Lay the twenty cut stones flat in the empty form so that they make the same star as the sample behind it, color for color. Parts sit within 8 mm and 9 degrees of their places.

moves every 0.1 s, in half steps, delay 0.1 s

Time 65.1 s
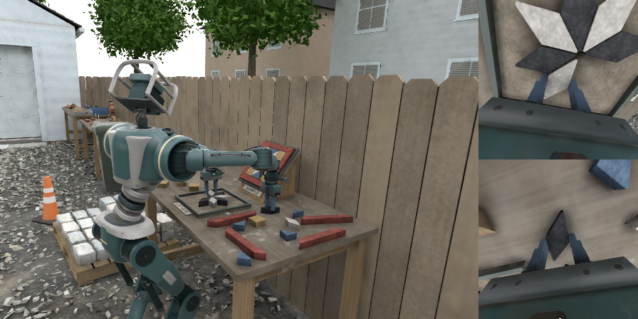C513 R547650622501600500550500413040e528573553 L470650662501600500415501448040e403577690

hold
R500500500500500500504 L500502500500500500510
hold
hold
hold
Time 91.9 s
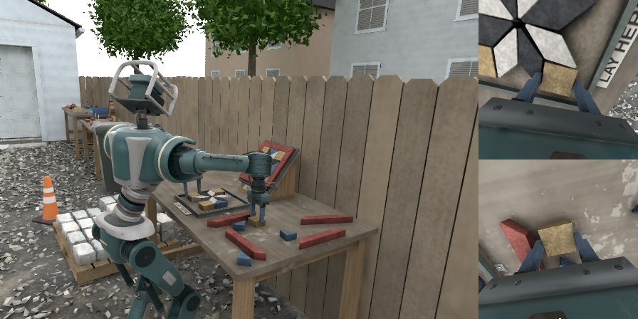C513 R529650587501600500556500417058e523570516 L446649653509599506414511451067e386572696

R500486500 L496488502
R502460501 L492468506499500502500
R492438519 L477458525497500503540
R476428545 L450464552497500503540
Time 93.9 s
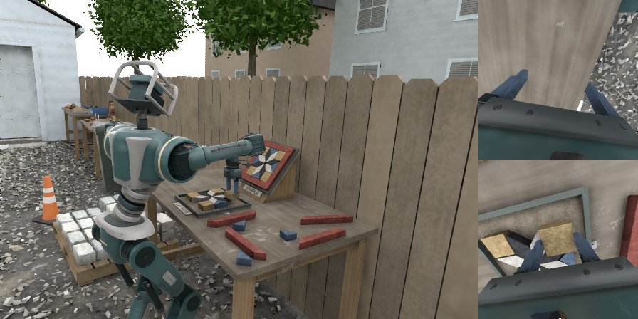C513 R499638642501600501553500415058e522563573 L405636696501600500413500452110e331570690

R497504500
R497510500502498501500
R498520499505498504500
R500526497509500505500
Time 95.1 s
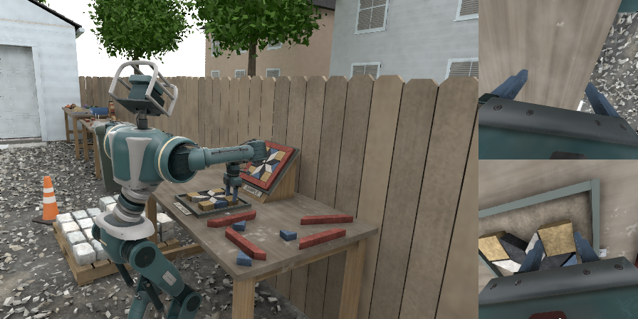C513 R498647642496600509554510416058e524569570 L405636696501600500413500452110e331570690

R500500500500500500510
hold
hold
hold
R501498498
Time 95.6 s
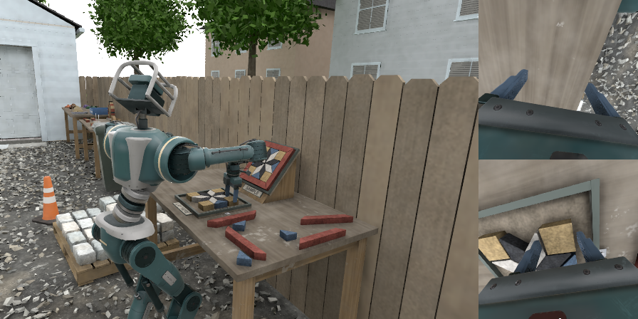C513 R498647642496599509554510416068e524569570 L405636696501600500413500452110e331570690

R508478491
R522460476500500500484
R549466447498500499500
R574482416
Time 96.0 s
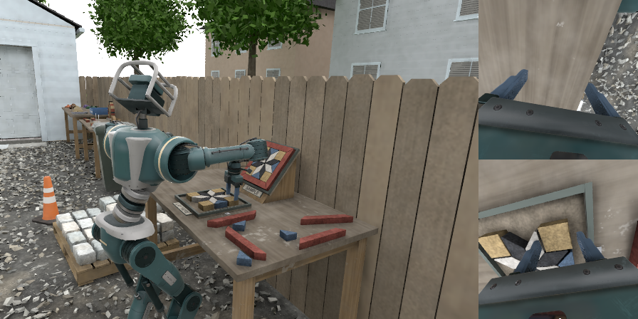C513 R501641639496600509554510416063e526566562 L405636696501600500413500452110e331570690

R588494402497500500500e516492392
R589498400496500499500
R587500403497500497500
R588500402497500497500
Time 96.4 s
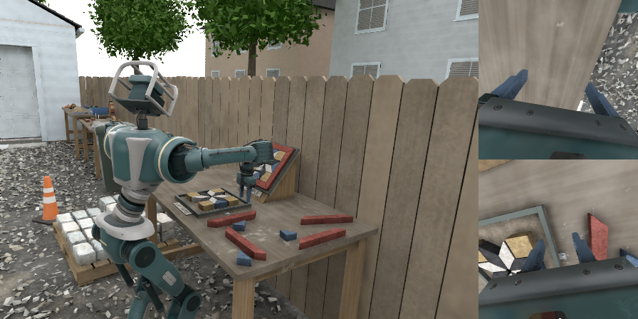C513 R517640621496600507554508416052e528565545 L405636696501600500413500452110e331570690

R589500400497502497500
R589500400497502497500
R588500402497500497500
R591500401497500497500e481508438
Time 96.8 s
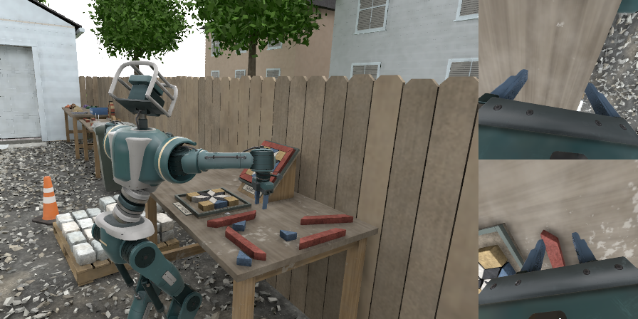C513 R538640597498600506553506416052e525569520 L405636696501600500413501452110e331570690

R590500403496500499500
R588500402496500499500
R587502400497500497500
R589502400497502497500
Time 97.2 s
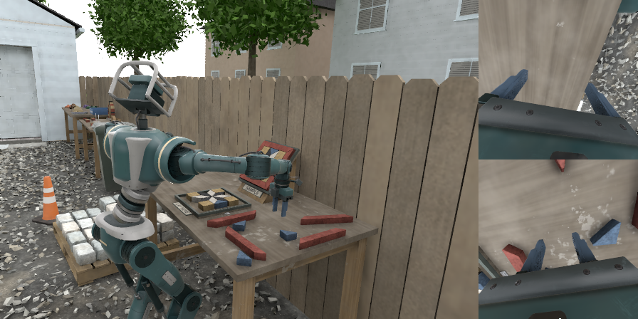C513 R558640576499600504553504415052e520571509 L405636696501600500413500452110e331570690

R588500402497502497500
R587500406497500497500
R578500414497500497500
R565502427497500497500e505494512
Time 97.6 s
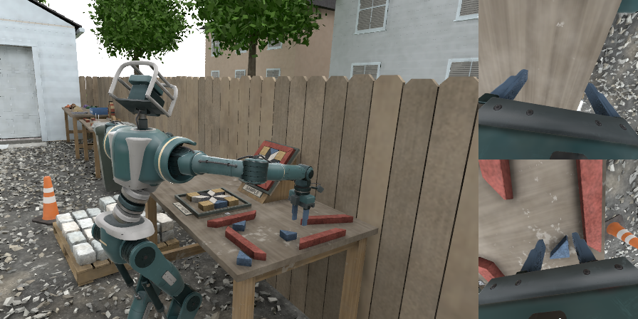C513 R576640555500600502553502415052e519573507 L405636696501600500413500452110e331570690

R546504450497500497500
R531504468
R514506486
R505502497
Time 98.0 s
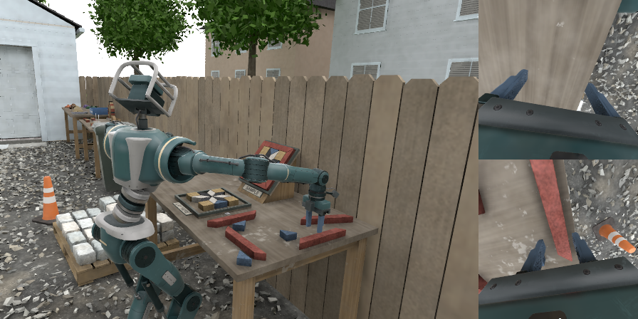C513 R585641546500600501552501415052e520572509 L405636696501600500413500452110e331570690

hold
hold
R523514519
R547528534
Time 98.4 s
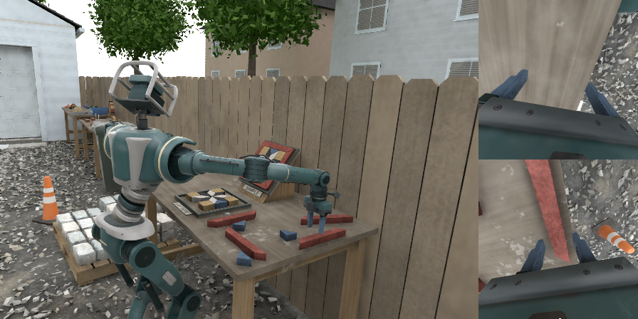C513 R587642547501600501552501415052e522572511 L405635696501600500412501452110e331570690

R546534535
R526532522498500499500
R511524509
R503518503 L498500499
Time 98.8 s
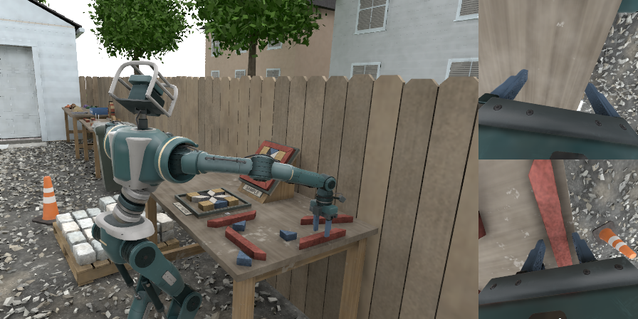C513 R594649552501600500552500415052e526575524 L405636696501600500413500452110e331570690

hold
hold
hold
R501500498500500500460
R501500498500500500460
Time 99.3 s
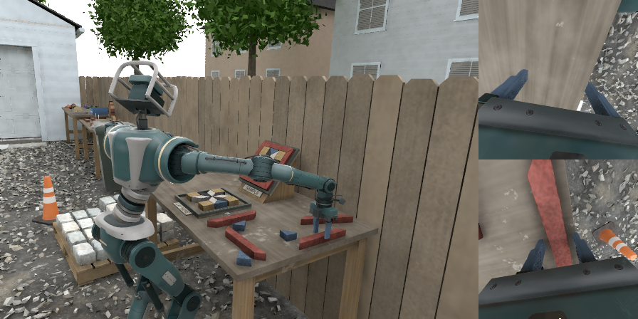C513 R594650552501600501552500415052e526576524 L405636696501600500413500452110e331570690

R500500500500500500460
R499500502500500500460
R500500500500500500466
hold
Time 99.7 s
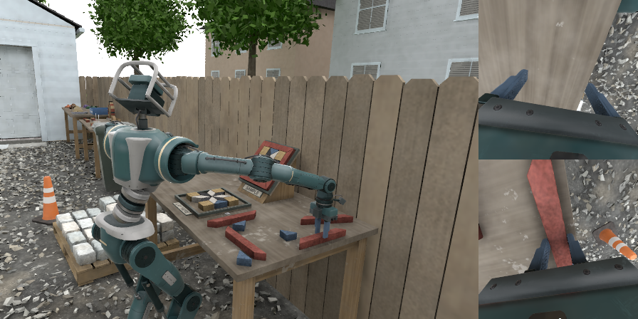C513 R594650552501600501552500415034e526576524 L405636696501600500413500452110e331570690

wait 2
R500476500
R496450505
R476430519
R451424535
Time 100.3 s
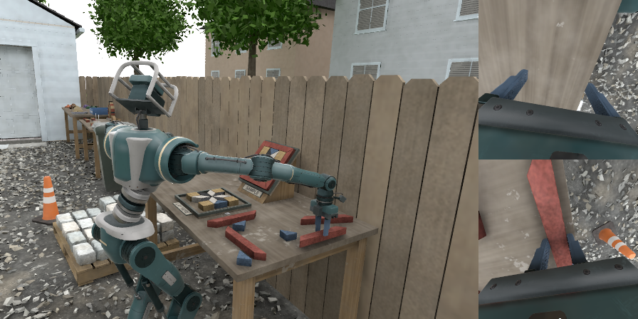C513 R594646552501600500553500415034e526574523 L406636696501600500413500452110e331570690

R426446553
R407474566
R396492570
R395496572502498501500
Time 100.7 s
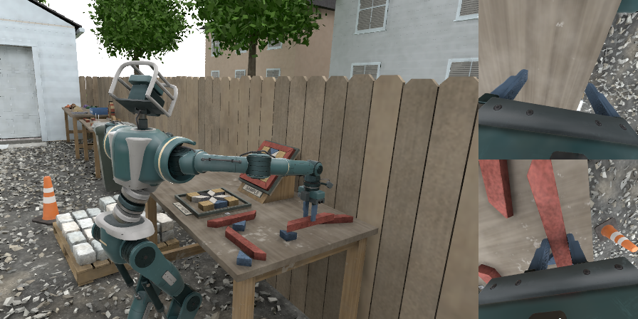C513 R576635564502600500552499415034e521570511 L405636696501600500413500452110e331570690

R395496572e497492495
R395496572e502488507
R394496573
R395496572
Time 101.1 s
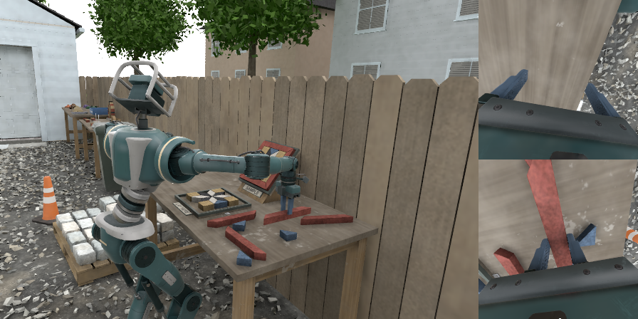C513 R554635578502600500553499415034e521569512 L405636696501600500413500452110e331570690

R395496572
R395496572
R394496573e517478558
R395496572502498501500e517476568
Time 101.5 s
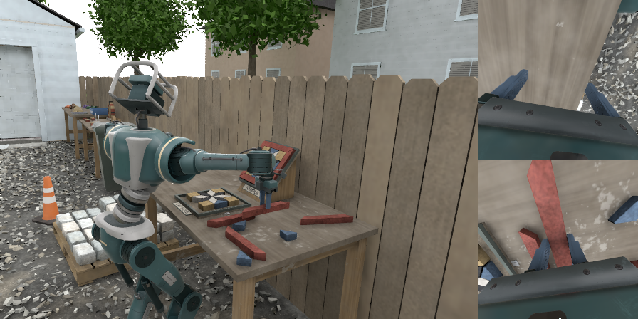C513 R532635593502600500553499415034e525566521 L405636696501600500413500452110e331570690

R395496572e515480579
R395496572e512482590
R395496572e507482599
R397498569e499484605
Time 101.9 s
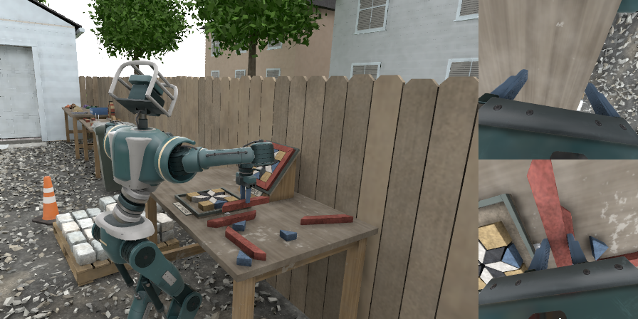C513 R510635608502600500553499416034e527562540 L405636696501600500413500452110e331570690

R408500562e495488594
R424502552e491494580
R448506535e492500558
R471510520e492502538
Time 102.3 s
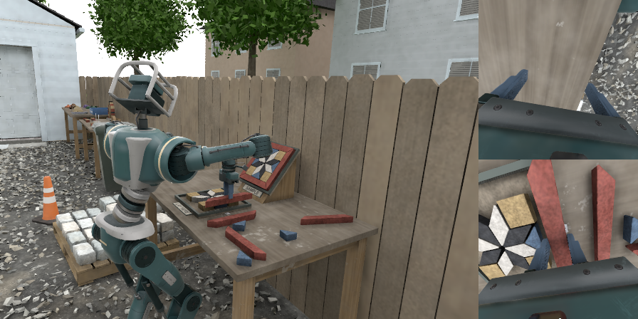C513 R492636620501600500554500416034e526561558 L405636696501600500413500452110e331570690

R488506508
hold
R500496500
hold
hold
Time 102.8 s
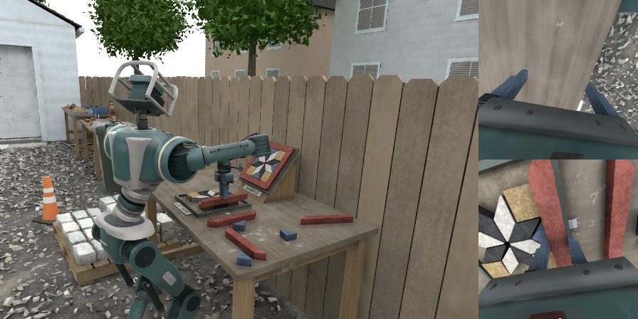C513 R489638622501600501554500416034e525561560 L405636696501600500413500452110e331570690

R500502500
R498508499502500501500
R497516500505500504500
R497520500509500505500
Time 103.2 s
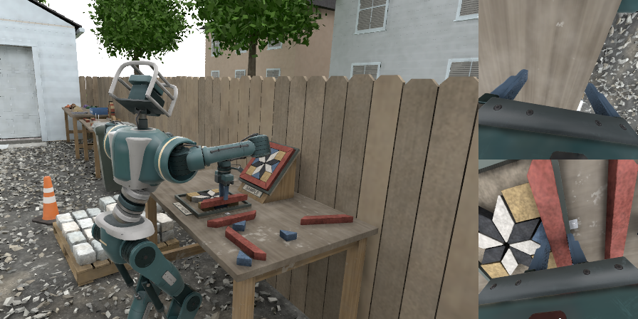C513 R489640622500600502554502416034e526562560 L405636696501600500413500452110e331570690

R499516502509500505500
R499510502508500506500
R500510500509500508500
R500514497511500506500
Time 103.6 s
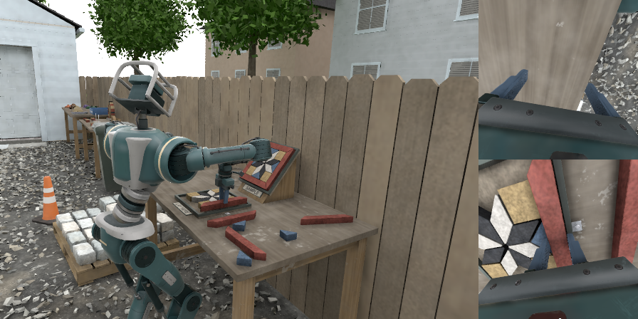C513 R489644622495600509553510416034e527566556 L405636696501600500413500452110e331570690

R501512496509500505500
R501508498
R500504500502500501500
R500502500
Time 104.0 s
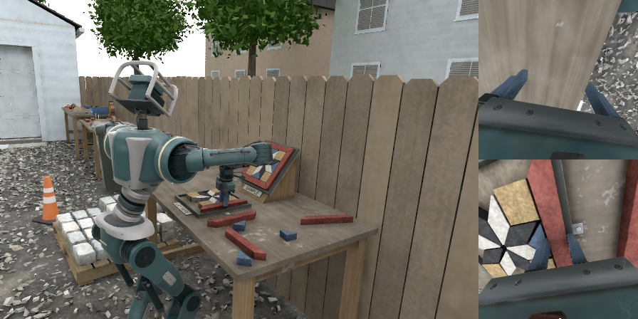C513 R489647622493599513553514417034e528568553 L405636696501600500413500452110e331570690

hold
hold
R500502500500500500510
R500502500500500500509
hold
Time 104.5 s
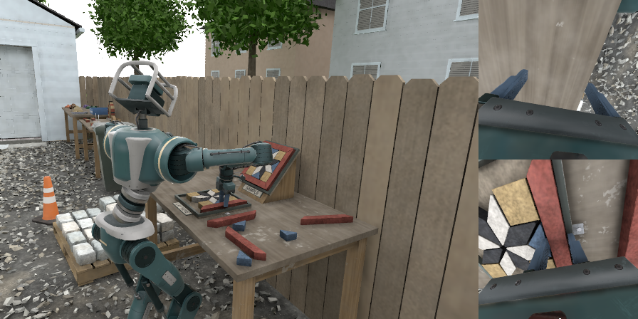C513 R489647622493599513553515417043e528568553 L405636696501600500413500452110e331570690

hold
R502488494
R507468485
R520462457497498497515
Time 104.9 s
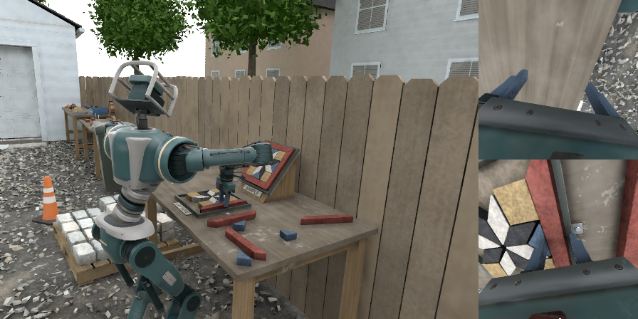C513 R490644621493599513553515417043e528567551 L405636696501600500413500452110e331570690

R536472418494494495500e501484410
R547486391491494495500e494494387
R549494383491494495500e485506376
R551500381491494495500
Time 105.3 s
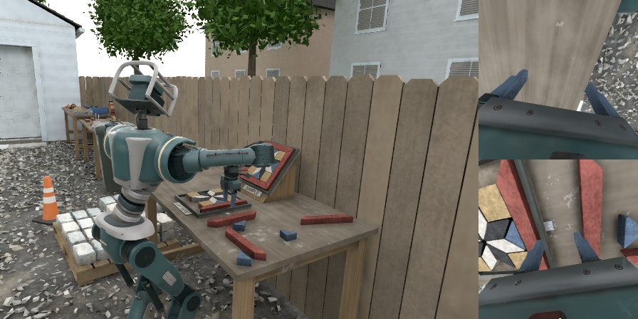C513 R499640600496600508557509418058e526566528 L405636696501600500412500452110e331570690

R552502382491494495500
R549506390491494495500
R542512405492494494500
R530518429494496495500
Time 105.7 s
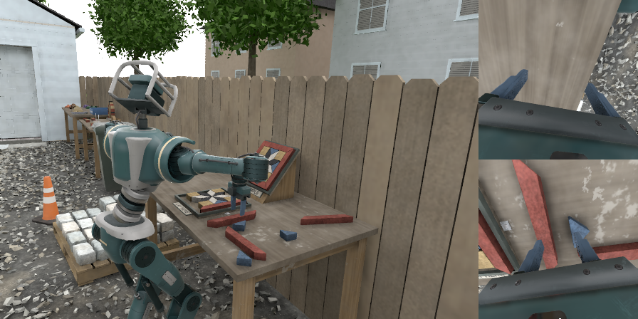C513 R508641580499600503560503420058e520571508 L405636696501600500413500452110e331570690

R517522457
R509518479
R505508494498498499500
hold
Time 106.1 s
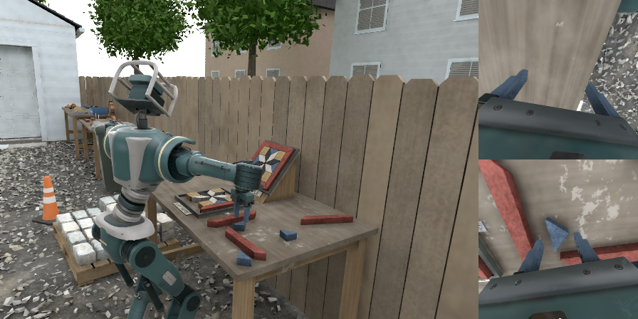C513 R511645572501600501561501421058e513575497 L405636696501600500413500452110e331570690

R500500500
hold
R500508500
R500524500499502502500
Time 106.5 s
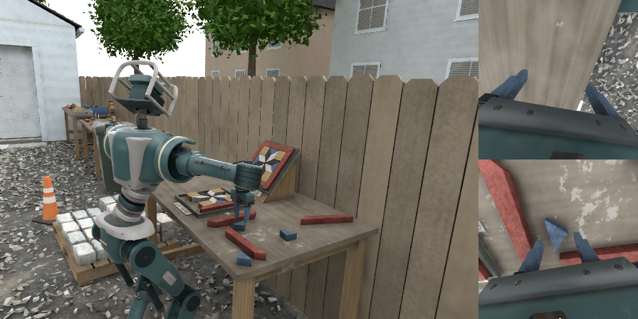C513 R511645572501600501562500421058e514575498 L405636696501600500413500452110e331570690

R501532498
R501526498
R498516499
hold
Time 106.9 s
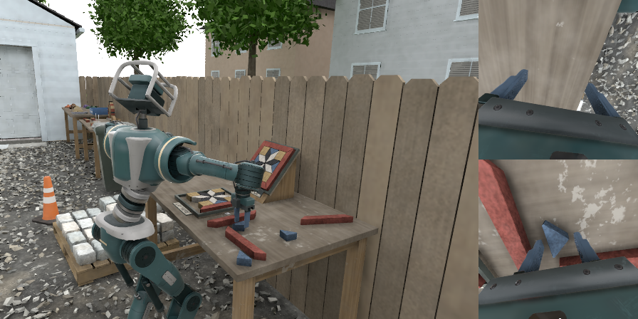C513 R511651572500600500561500421058e515575499 L405636696501600500413500452110e331570690

hold
hold
R502500501500500500460
R502500501500500500460
R500500500500500500460
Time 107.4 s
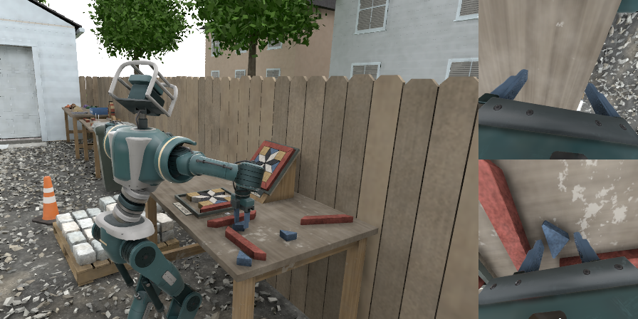C513 R512651572500600500561500421051e515575499 L405636696501600500413500452110e331570690

R500500500500500500460
R500500500500500500460
hold
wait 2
R500474500500500500504
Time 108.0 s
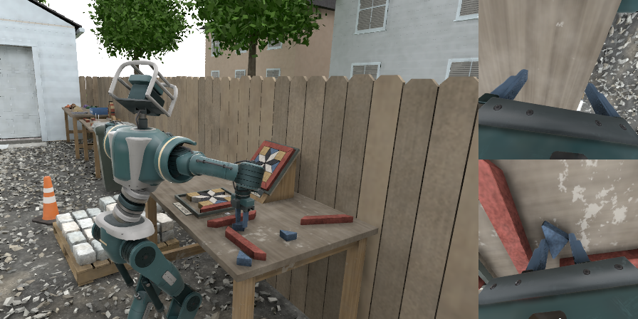C513 R512651572500600500561500421040e515575499 L405636696501600500413500452110e331570690

R496448505500498500500
R480430525500484500500
R459430550500468500500
R439452574500454500500
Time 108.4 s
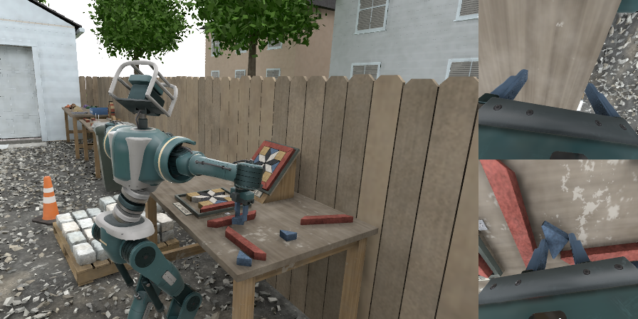C513 R510642574500600501564500424040e515574499 L405636696501600500413500452110e331570690

R426480587500444500500
R418496593500440500500e549460646
R418500593502440501500e531462655
R418500593502440501500
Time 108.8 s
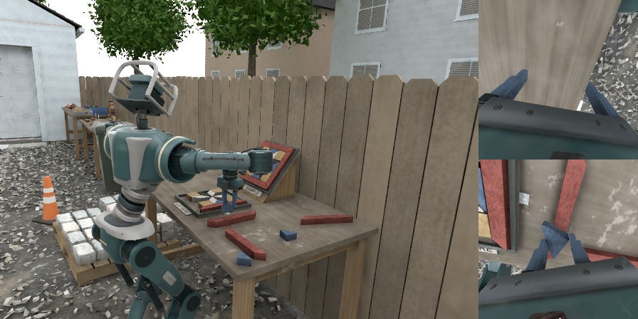C513 R493635593501600500591499459040e527564532 L405636696501600500413500452110e331570690

R418500593502438501500
R417500595502438501500
R417500595502440501500
R420500595502440501500e459494632
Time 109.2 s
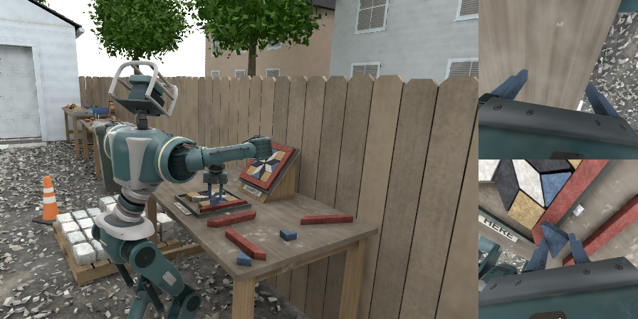C513 R475635613501600500600499503040e525562564 L405636696501600500413500452110e331570690

R421502593502440501500
R429502584503446500500
R440506570502454501500
R459510550502468501500
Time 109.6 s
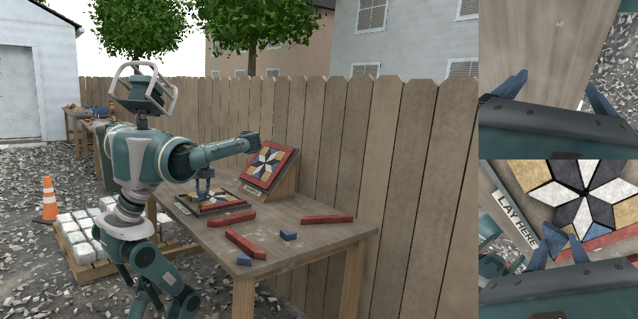C513 R461636629501600500592499539040e517562583 L405636696501600500413500452110e331570690

R478514531502482501500
R491510514503492500500
R499504504
R500500500500500500500
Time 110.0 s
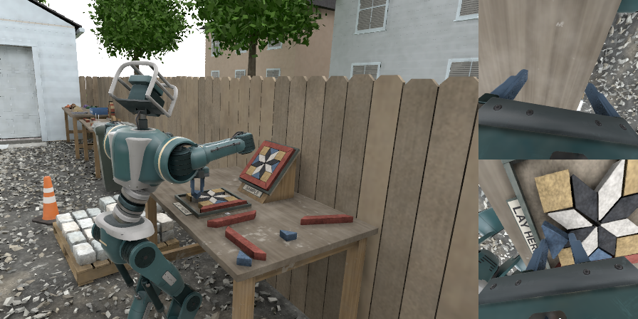C513 R455638637501600501584499554040e511565591 L405636696501600500412500452110e331570690

hold
R500500500500500500490
R501506498500500497500
R503512497501502496500
R501520498505502491500
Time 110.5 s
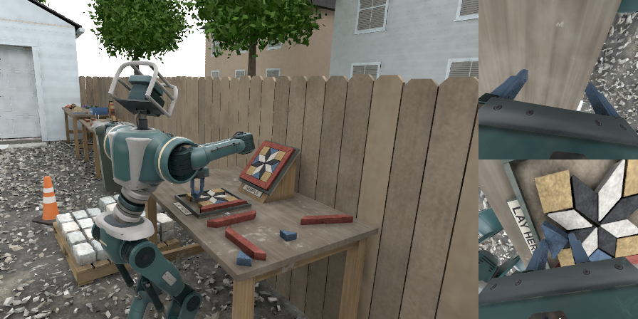C513 R455639636502600501584498554040e511565591 L405636696501600500413500452110e331570690

R498526499509500486500
R498528499510500485500
R498524499509500486500
R502518501505500491500
